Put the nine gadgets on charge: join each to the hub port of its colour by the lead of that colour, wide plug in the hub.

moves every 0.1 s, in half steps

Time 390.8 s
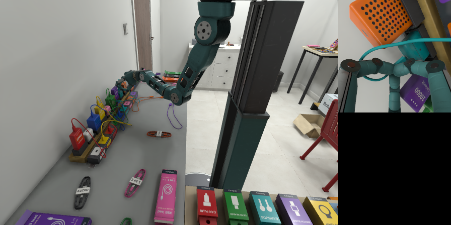C531 R419615519419558508516536408001t500491637i505503635m491505637e515597453

R500518498t500523478i475485470m527484467
R500522500t500524478m528484466
R500524500
R500526500i474485470
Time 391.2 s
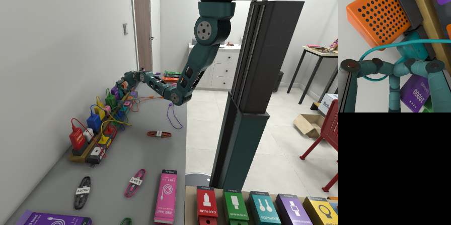C531 R419616519419558508516536408000t500491637i505503634m491505637e515597453

R500526500
R500530500
R500534500t500524478
hold
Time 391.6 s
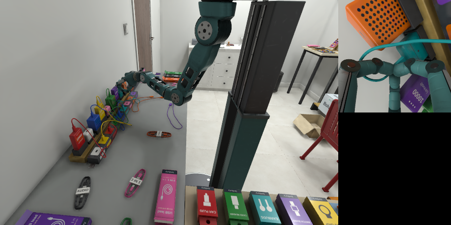C531 R419616519418557509516537408000t500491636i505503634m491505637e516597453

hold
R500522500
R500512500
R500506500t500517485i481489480m522487476
